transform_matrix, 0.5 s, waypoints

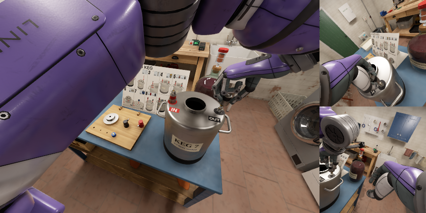R 435 -314 392, 17 32 -93, 97 10 21, 20, tips 15 29 125, 24 64 125, 6 64 125, -10 40 66. L 483 -87 322, 0 1 -100, -28 -96 -1, 16, tips 16 -32 124, 24 -64 125, 7 -63 125, -10 -43 56. Base. Head 18 43. Camera 176 26 522, 70 23 -68, 32 -95 0
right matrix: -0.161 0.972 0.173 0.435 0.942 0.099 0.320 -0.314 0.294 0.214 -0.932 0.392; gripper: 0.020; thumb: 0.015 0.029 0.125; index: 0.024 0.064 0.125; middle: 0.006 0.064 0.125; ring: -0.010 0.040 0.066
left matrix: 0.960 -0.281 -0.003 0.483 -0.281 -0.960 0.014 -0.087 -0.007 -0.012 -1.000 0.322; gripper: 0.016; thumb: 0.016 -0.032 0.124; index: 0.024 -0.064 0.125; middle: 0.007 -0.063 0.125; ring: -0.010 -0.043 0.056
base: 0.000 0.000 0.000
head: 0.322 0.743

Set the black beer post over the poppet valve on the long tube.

right index: 0.023 0.065 0.125
left matrix: 0.959 -0.282 -0.004 0.483 -0.282 -0.959 0.026 -0.087 -0.011 -0.024 -1.000 0.312; gripper: 0.002; thumb: 0.016 -0.049 0.119; index: 0.022 -0.055 0.122; middle: 0.006 -0.054 0.122; ring: -0.010 -0.042 0.056
